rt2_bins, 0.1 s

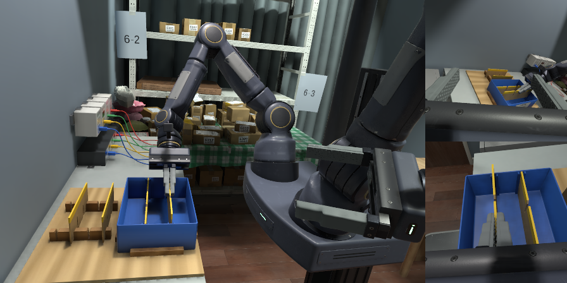R 425 0 903, 3 79 -62, 100 -4 0, 2. L 279 373 1121, 82 -57 -7, -52 -80 31, 110. Base. Camera 499 681 1276, -24 -92 -32, -97 22 9

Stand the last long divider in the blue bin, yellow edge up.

0 128 128 123 128 128 128 255 128 128 128 128 128 128 0 128 128 128
